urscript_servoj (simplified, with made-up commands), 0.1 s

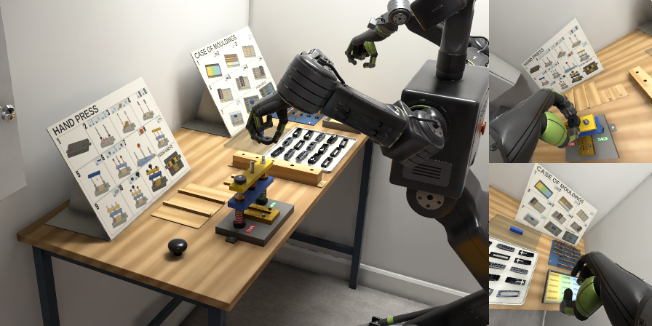R joints 109 98 -77 129 79 -92 48, 340 -418 237, 1 0 -100, 94 -34 1, 15, tips 17 26 106, 17 68 108, 7 44 74, -10 40 66, -21 39 60. L joints 134 46 -114 133 80 -82 100, 393 176 209, 1 0 -100, -96 -27 -1, 22, tips 15 -28 124, 24 -65 125, 6 -65 125, -10 -42 56, -22 -42 51. Torso joints 342. Base. Camera -174 1500 828, 39 -81 -43, -90 -44 2
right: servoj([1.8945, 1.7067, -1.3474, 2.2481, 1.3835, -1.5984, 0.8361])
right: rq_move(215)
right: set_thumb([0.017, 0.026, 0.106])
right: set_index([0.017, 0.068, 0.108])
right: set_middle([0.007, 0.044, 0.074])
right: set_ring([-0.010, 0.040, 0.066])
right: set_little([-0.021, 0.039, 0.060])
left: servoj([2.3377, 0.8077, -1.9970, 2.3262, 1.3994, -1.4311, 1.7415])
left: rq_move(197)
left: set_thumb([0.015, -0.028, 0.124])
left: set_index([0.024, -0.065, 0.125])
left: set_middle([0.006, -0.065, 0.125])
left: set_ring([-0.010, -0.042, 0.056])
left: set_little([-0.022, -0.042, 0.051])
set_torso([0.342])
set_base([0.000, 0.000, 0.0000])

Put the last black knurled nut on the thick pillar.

right: servoj([1.8948, 1.7078, -1.3468, 2.2484, 1.3855, -1.5992, 0.8353])
right: rq_move(216)
right: set_thumb([0.017, 0.026, 0.107])
left: servoj([2.3386, 0.8074, -1.9965, 2.3272, 1.4011, -1.4324, 1.7420])
left: rq_move(236)
left: set_thumb([0.016, -0.045, 0.119])
left: set_index([0.022, -0.057, 0.123])
left: set_middle([0.005, -0.058, 0.122])
set_base([0.001, -0.001, 0.0001])
